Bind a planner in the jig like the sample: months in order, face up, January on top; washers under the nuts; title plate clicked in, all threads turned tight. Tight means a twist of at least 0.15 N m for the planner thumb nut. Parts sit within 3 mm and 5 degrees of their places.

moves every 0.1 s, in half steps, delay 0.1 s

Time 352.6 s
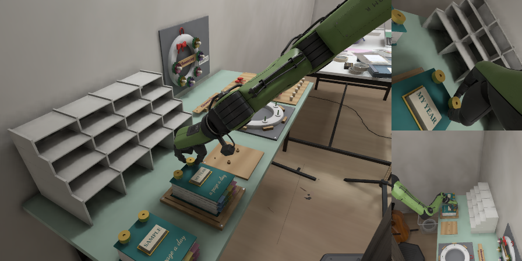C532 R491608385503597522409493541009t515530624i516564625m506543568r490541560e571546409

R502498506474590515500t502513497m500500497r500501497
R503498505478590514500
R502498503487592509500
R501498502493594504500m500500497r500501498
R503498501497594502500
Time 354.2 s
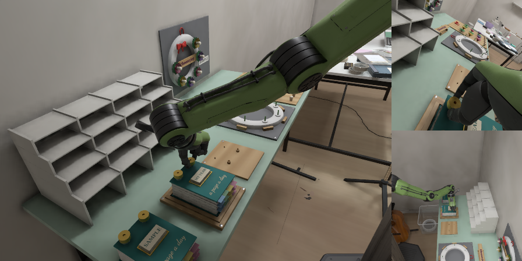C532 R491608385494599510550494586009t515529624i516564625m507544563r490543556e550541374

R501498502495470489500t500498500i500501500
R499498503491436479500t500498500i501503500
R498500504491410479500t500497500i500504500
R498500501495400489500i500503500
R499500498499400496500
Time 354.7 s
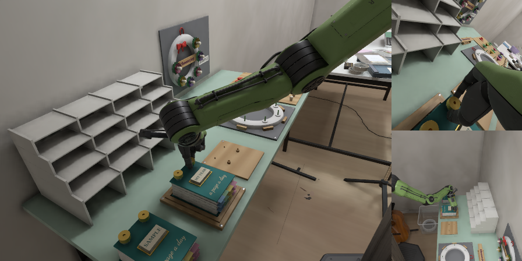C532 R491608386504600504499496600015t515526625i516567626m507544563r490543556e559547388

R501498497503400498500t500499500m500499503r500499502
R498498494508400494500m500500506r500498506
R498500494516400487500m500498507r500497507
R498502494523402484500m500500506r500498507
R499504491528406484500i499500500m500500505r500499505
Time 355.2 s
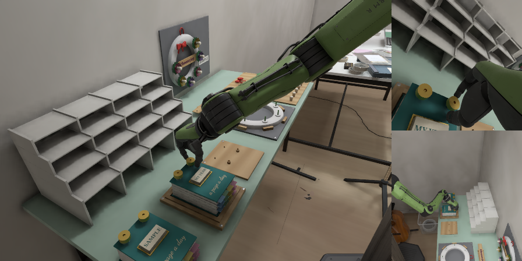C532 R491608386503598517417493556016t515525625i516568626m507543569r490540562e570546408

R500504493527414489500
R504502495521428496500
R503500498513452501500m500500502
R502502499506478501500
hold
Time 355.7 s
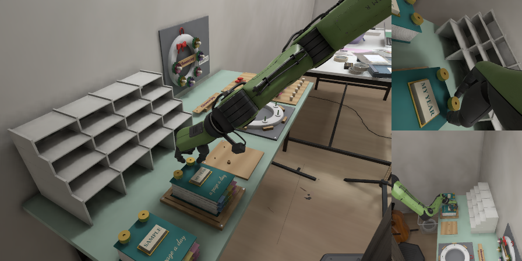C532 R491608385491593536400493493016t515525625i515569626m507543573r490540565e574542416

hold
hold
hold
Rt500505500i500495500
Rt500506500i500494500
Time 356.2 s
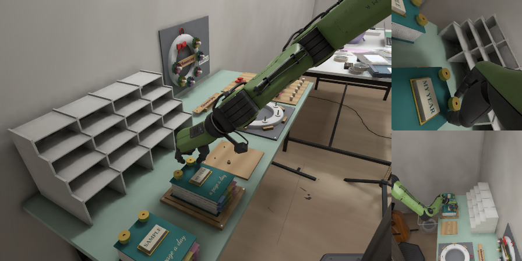C532 R491608385491593536400494493016t515525625i515569626m507543574r490540565e574542416

Rt500506500i500494500
Rt500505500i500498500
Rt501505498i501494498
Rt501509497i502489497m500500497r500501498
R500500500498504501500t501513496i502485495r500500497
R500498500493524500500m500500497
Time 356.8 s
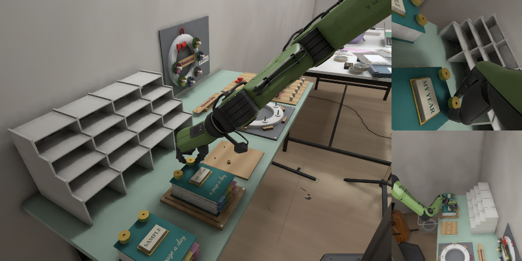C532 R491608385492593536400494493009t515530624i515564626m507543573r490540565e574542416

R498498501487546499500i502486496m500500497r500500497
R499498503481566503500m500500497r500500497
R501496504475582509500t502513496m500500497
R502496506473590513500m500500497r500500497
R502498506477590516500
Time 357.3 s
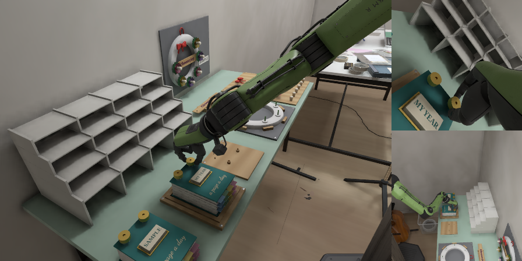C532 R491608385503599516418493557008t514530624i515564626m507544568r490540560e570547406

R502498503483590511500m500500497r500501497
R501498502490594507500
R501498502495594503500m500500497
R503498501499594503500m500501498r500501499
R503498501503594508500
